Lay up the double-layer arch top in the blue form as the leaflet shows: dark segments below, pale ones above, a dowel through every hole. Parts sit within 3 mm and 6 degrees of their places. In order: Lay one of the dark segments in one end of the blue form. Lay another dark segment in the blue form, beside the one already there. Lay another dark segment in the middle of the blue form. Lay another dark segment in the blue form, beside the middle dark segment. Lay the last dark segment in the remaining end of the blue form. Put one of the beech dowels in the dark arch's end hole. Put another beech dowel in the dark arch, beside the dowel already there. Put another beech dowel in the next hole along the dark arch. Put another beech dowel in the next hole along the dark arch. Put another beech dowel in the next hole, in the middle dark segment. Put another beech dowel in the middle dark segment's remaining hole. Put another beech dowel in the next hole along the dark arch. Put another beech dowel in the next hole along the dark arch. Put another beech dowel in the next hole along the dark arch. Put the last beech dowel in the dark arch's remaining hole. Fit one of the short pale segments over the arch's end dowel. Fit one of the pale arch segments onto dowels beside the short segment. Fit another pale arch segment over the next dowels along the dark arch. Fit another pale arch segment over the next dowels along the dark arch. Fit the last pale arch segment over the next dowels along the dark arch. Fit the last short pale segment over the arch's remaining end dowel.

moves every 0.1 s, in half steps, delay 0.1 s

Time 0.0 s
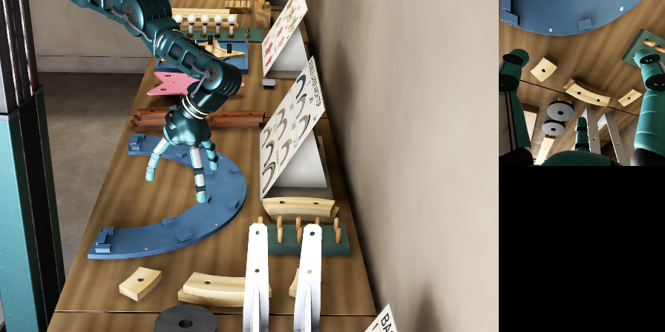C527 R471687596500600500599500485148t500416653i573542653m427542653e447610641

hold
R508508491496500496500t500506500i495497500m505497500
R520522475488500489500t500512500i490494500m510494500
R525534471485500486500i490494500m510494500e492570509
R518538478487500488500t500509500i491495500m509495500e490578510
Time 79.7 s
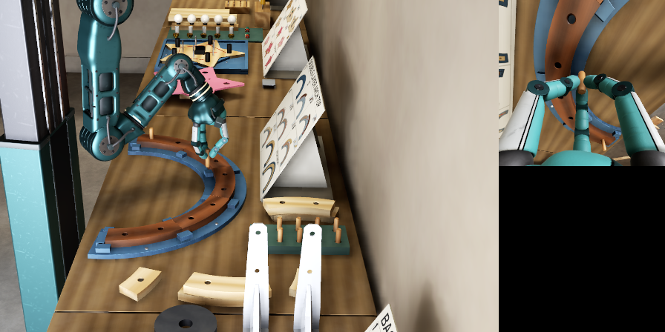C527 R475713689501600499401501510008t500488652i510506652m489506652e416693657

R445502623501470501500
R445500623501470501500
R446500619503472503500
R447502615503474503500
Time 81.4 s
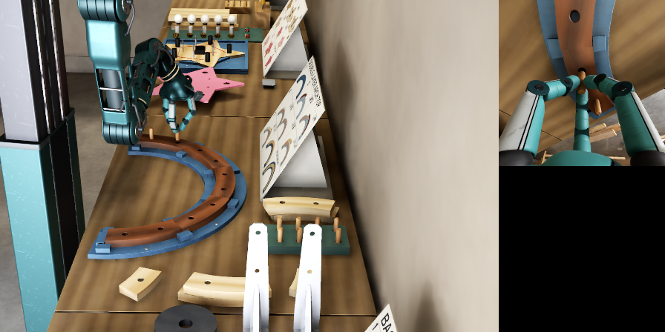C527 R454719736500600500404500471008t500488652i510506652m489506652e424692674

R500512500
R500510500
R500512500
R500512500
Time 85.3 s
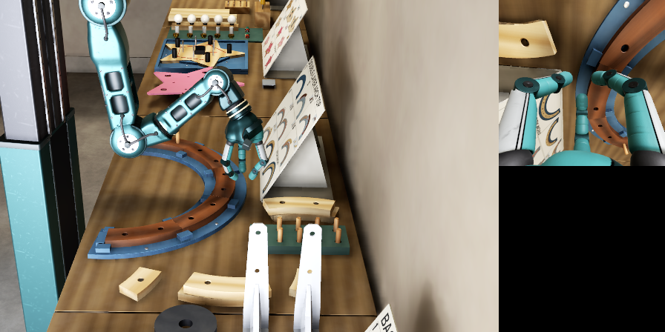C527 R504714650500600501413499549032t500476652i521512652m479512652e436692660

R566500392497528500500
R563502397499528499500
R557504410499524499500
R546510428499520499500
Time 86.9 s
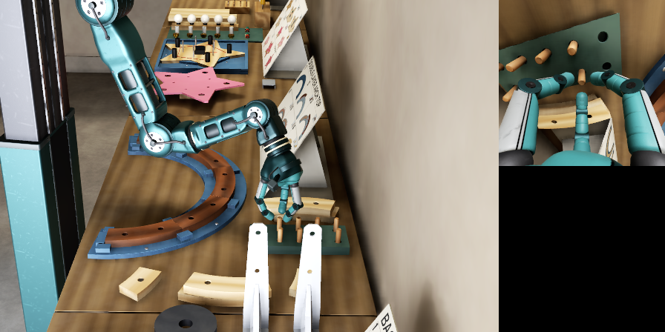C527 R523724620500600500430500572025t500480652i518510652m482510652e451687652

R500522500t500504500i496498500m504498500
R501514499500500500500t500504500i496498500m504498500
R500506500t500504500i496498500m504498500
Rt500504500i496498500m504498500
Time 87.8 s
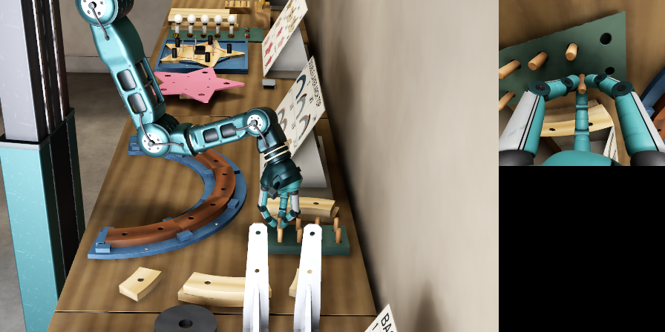C527 R523727620500600500430500572009t500487653i511506653m489506653e450688652

R500476500
R499452504500498500500
R487438526500492500500i494496497
R473438555500486500500m506496497
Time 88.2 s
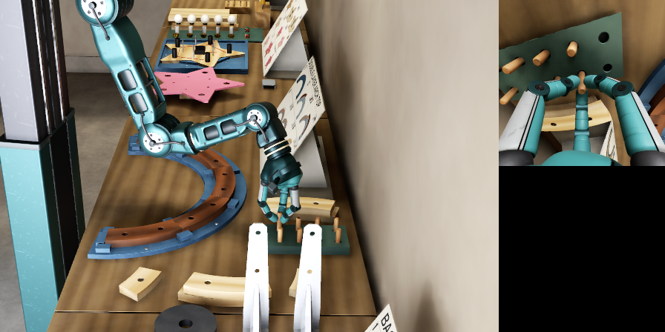C527 R522719622500600500429500570008t500488652i510506652m489506652e451687652

R455460586500480503500
R444482609500476503500
R437498622501474501500
R437502622501474501500
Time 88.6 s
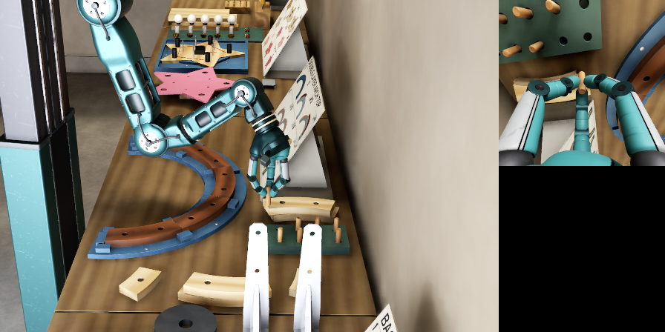C527 R512713642500600499418501558008t500488652i510506652m489506652e442691659

R437502622501474501500
R439502621501474501500
R439502621501474501500
R439502621501474501500
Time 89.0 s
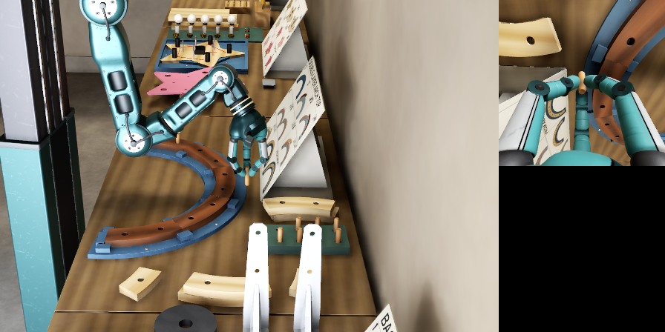C527 R501713664500600499410501544008t500488652i510506652m489506652e430693663

R437500622501474501500
R437500622503476503500
R437502622503476503500
R439502621501474501500
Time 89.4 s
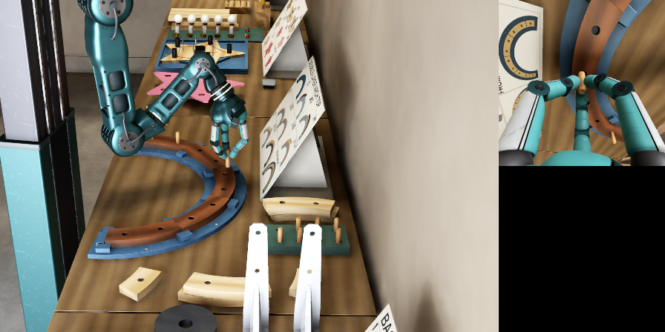C527 R488713689500600499404500527008t500488652i510506652m489506652e426693665

R440502619501474501500
R441502615501476501500
R448504602503478500500
R456508585503482503500
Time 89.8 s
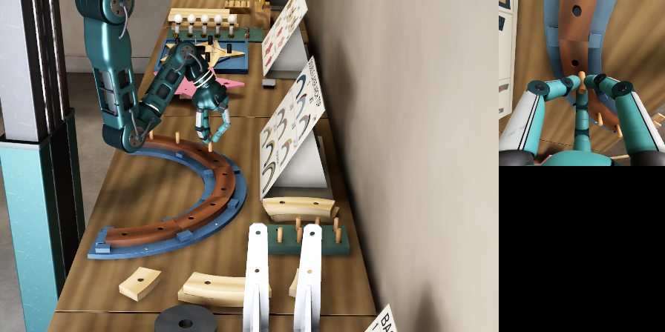C527 R476713713500600499400501510008t500488652i510506652m489506652e427693671

R472518559503488503500
R486528533501492501500
R495522511
hold
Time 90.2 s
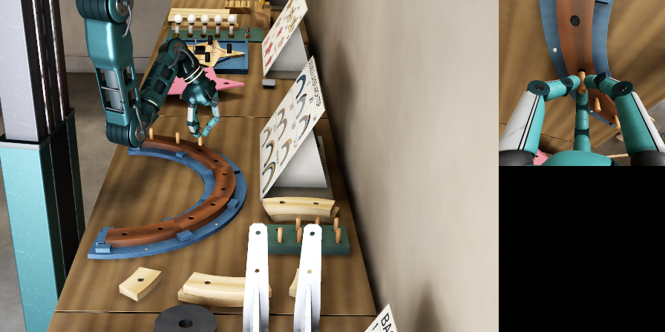C527 R471718723500600499400500501008t500488652i511506652m489506652e427692673

hold
R500500500
hold
R500504503
R500508503
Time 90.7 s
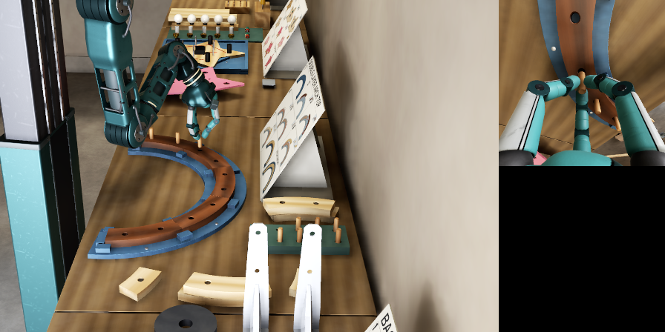C527 R471718723500600500400500501008t500488652i510506652m489506652e427692672

R500510503
R500512500
R500512500
R499512499
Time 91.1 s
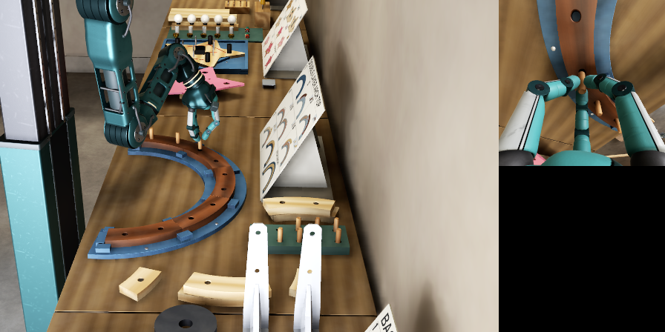C527 R471720724500600500400500501008t500488652i511506652m489506652e426692672

R500512500
R500512500i494496496m505496497
R500512500
R500512500
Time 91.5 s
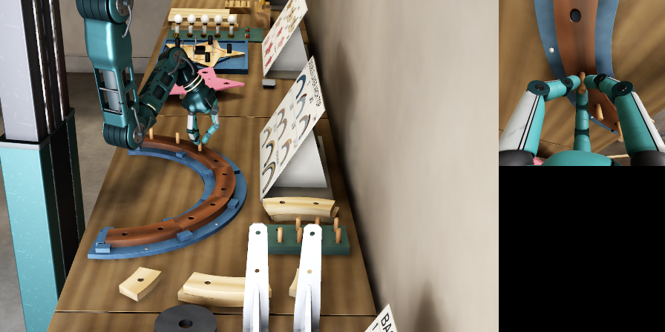C527 R471723724500600500400500501008t500488652i510506652m489506652e426693671

R500510500
R500510500
R500510500
hold
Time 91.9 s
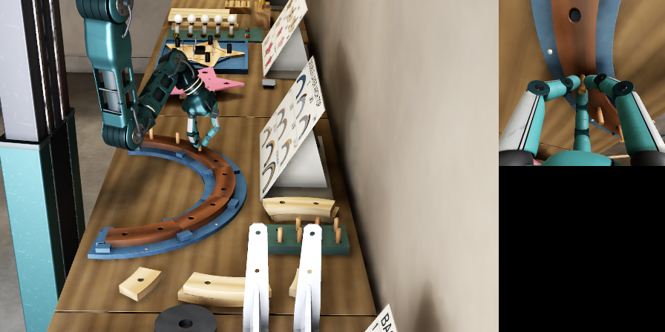C527 R471725724500600500400500501008t500488652i510506652m489506652e425693670

hold
Rt500504498i495496497m504496498
R501502499t500502499i498498499m502498499
Rt500499500i501500500m499500500
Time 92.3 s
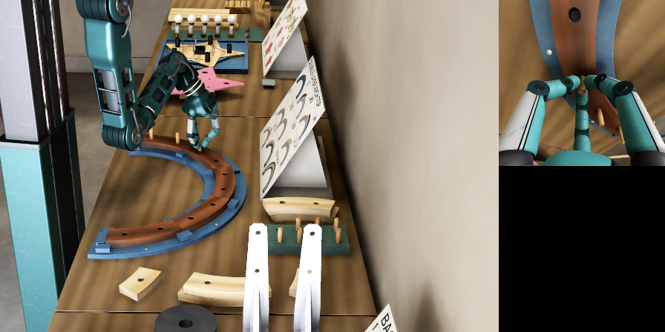C527 R471725724500600500400500501008t500488652i511506652m489506652e425693670

hold
R500498500t500498500i502501500m498501500
R500490500t500498500i502501500m498501500
R500470500t500496500i503502500m497502500
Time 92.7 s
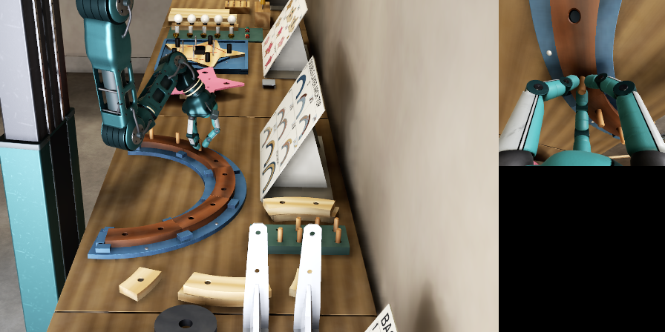C527 R471725724500600500400500501012t500486652i512507652m488507652e425693670

R501452496t500491500i508505500m492505500
R513446471501506499500t500491500
R528454441500514500500
R542474408499518501500
